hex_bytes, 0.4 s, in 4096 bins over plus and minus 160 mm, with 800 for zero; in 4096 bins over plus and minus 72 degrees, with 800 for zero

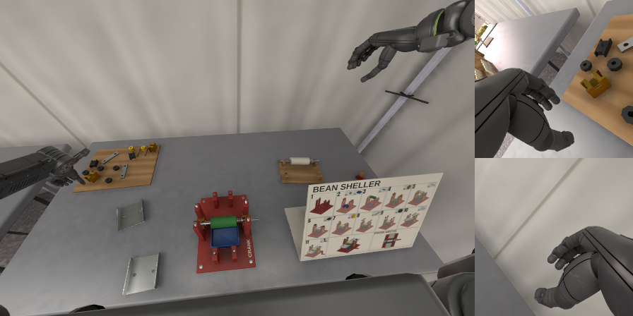R 314 178 441, -13 96 26, -40 -29 87, 35, tips 12 15 105, 18 63 105, 3 63 105, -11 64 102, -23 65 92. L -636 554 344, 0 100 0, 96 0 -28, 39, tips 12 -13 105, 18 -65 106, 3 -65 105, -11 -66 102, -23 -67 92. Base. Camera 1408, 0 77 64, 100 0 0

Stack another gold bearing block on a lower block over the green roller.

8048017FE8008008008F88008008008008008008008008008008008008008008007FF7FC80280080080083A800800800800800800800800800800800800800800800B9290D801
